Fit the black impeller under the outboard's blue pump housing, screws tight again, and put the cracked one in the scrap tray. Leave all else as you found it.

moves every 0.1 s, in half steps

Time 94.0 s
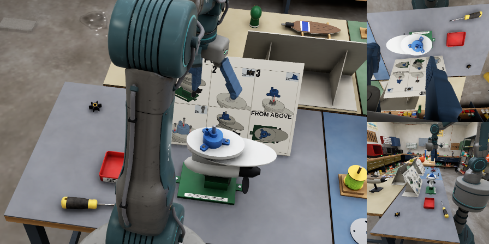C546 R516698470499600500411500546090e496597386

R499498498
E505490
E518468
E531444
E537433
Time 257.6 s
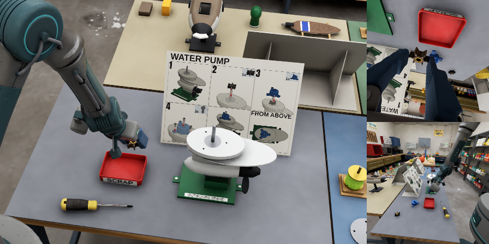C546 R466763481512588547403501523042e437618419

R439560503504474501500
R457542500504482499500
R476520500502490500500
R490504499
hold
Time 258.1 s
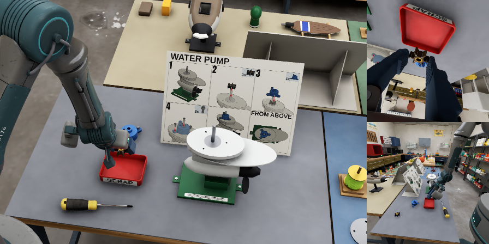C546 R459771482506587549401500511042e440625427

hold
hold
hold
R500498498
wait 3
R496504498491498507500
R494510497483496512500
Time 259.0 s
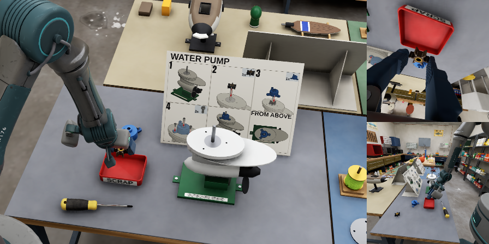C546 R458772482502589546401497510042e440625427

R497512494479494507500
R497510494476494499500
R500508496479496492500
R500506496485498487500
R500506496487496487500
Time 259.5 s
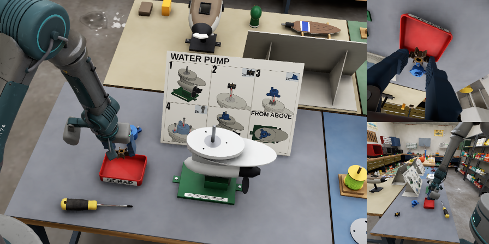C546 R458775481505596529400503507042e437626430

R500506498489496483500
R500510498491496480500
R498510496495498480500
R498508496500498486500
R498506498504498490500
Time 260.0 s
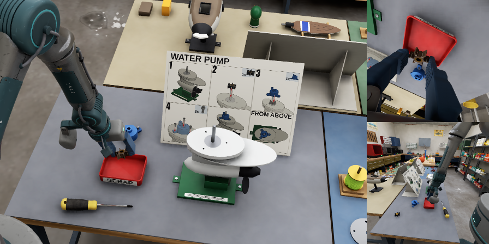C546 R459777481519595524402518503042e432627434

R500504498508498490500
R500506500512500494500
R498508502516500499500
R498508504520502505500
R494510504524504513500
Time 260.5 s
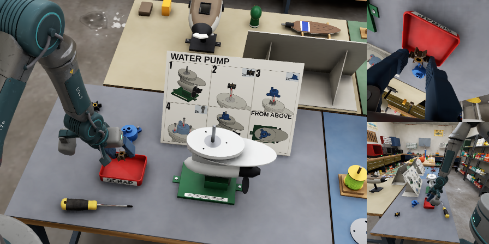C546 R459780482520591537402519507042e434630436

R494518504525504523500
R492528504526506530500
R492538500519504526500
R494542498
R498536498
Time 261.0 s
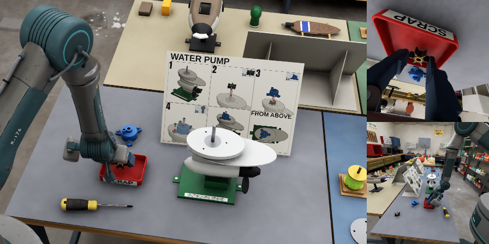C546 R457789483506587550401500511042e445639437

R498526498500500500500
R500514498
hold
hold
hold
R498498498500500500510
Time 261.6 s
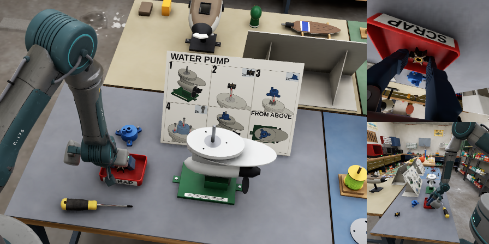C546 R457792483506587550401500511042e447643439

R498498498500500500508
hold
hold
hold
hold
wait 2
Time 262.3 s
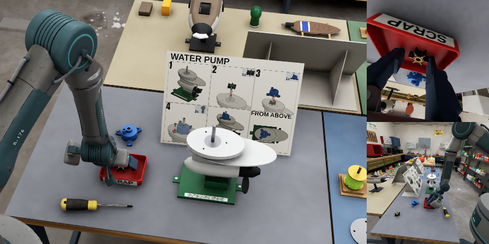C546 R457792483506587550401500511050e447643439

R498478498
R498456500
R496434504498500500500
R492426515494498497506
R477446547485496492500
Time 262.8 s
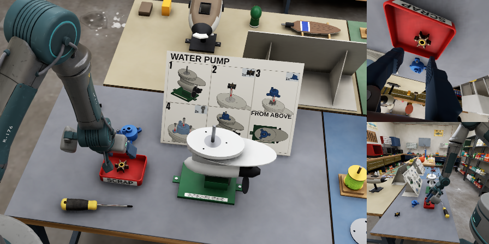C546 R456778486507588547401502510056e441632434

R463476580475496488500
R454496604469500488500
R452502609469504490500
R449502607472508495500
R448502605474510501500
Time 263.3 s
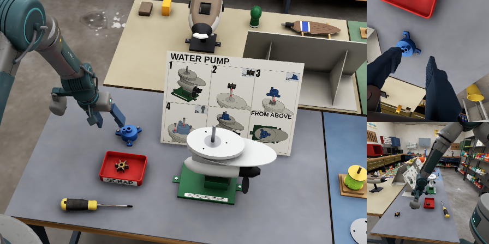C546 R443778514514597521401512511056e422636446

R447502604476512506500
R449502601477514510500
R453502596482514514500
R459500587486512516500
R468498567492510514500
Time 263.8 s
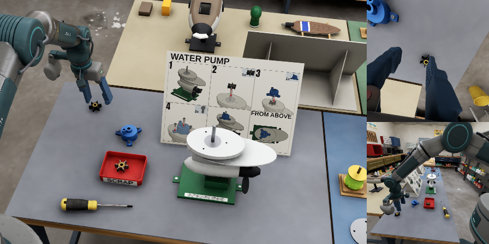C546 R430779541504600501402504521056e415659461

R477498546496506511500
R490498521
R499498504
R502496500502500501500
hold
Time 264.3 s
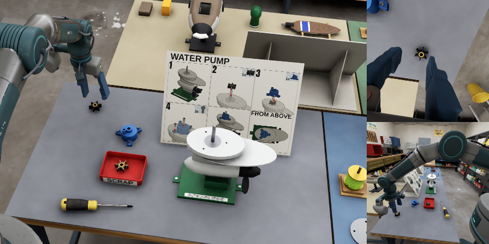C546 R428779545500600500403500523056e415667464

hold
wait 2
R503496495
hold
R503496495
R501496496
